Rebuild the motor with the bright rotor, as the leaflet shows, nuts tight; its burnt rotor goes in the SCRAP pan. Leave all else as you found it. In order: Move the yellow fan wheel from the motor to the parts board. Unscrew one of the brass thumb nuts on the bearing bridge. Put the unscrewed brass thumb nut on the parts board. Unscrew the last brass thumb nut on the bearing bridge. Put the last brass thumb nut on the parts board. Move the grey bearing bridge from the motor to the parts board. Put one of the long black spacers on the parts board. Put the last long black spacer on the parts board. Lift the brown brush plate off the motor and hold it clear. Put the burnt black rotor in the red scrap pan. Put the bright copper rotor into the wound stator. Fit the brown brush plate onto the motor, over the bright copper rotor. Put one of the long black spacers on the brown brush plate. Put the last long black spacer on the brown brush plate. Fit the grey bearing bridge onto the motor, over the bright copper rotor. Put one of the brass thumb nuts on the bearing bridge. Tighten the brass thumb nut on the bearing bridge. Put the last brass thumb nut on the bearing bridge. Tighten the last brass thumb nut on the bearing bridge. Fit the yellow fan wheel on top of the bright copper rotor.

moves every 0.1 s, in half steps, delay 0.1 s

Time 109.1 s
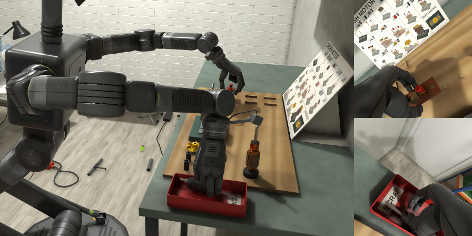C526 R527641436505598520480521404011t514539621i523566625m506566625r490540563l479540556e462569416 L558634588503600499402503521033t514479624i524432626m506431624r490457556l478458551e466593634

Rt502481503
Rr500500501l500500502
R496504502t502492502
Rt502494502
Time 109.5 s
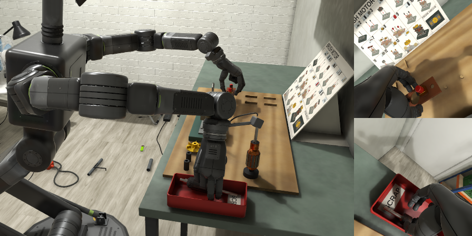C526 R527643435504598520480521404030t514522624i524567625m507567625r490540566l478540558e462570416 L558634588502600500402502521033t514479624i524432626m506431624r490457556l478458551e466593634

Rt502495501
Rt502496501
R497502505t501497501
R497488505t501497501
R498470503t501498500
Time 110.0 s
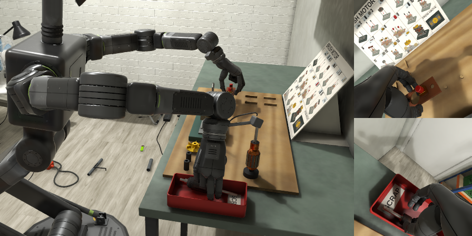C526 R527643436505598520480521404030t515522625i524567625m507567625r490540566l478540559e462570416 L558634588503600500402503521033t514479624i524432626m506431624r490457556l478458551e466593634

R498444503
R498422503t500499500
R499412502500498500500t499503499
R501412503500494500500t499501499i500504500m500504500
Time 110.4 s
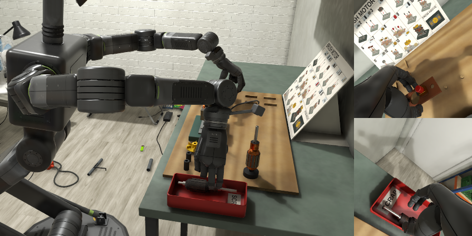C526 R527633436504598520480520404031t516521625i524567625m507567625r490540566l478540559e461566416 L558634588502600500402503521033t514479624i524432626m506431624r490457556l478458551e465593634

R509428508497482498500t499498499i500507500m500507500
R518450517495470497500e502472518
R523460520495464497500
R523464520495464497500
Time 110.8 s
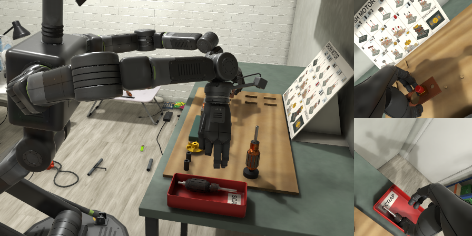C526 R530617438503598518496519402039t515520624i524574625m507574625r490540566l478540559e460558419 L558634588503600500402503521033t514479624i524432626m506431624r490457556l478458551e465593634

R523466520495462497500
R522468517495462497500
R522466517495462497500
R523466520496462495500
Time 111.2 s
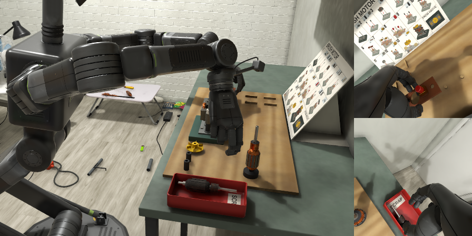C526 R535611442500599515520515403039t515520624i524574625m507574625r490540566l478540559e460556420 L558634588502600500402503521033t514479624i524432626m506431624r490457556l478458551e465593634

R521466519495464497500
R521468519495464497500
R521470519497464498500
R521476519498462496500
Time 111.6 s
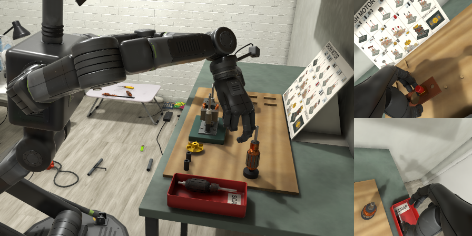C526 R540604446498599512546511412039t515520624i524574625m507574625r490540566l478540559e460554422 L558634588503600500402503521033t514479624i524432626m506431624r490457556l478458551e465593634

R521482519496462495500
R521488519496462495500
R523494520495464497500
R522498517495464497500
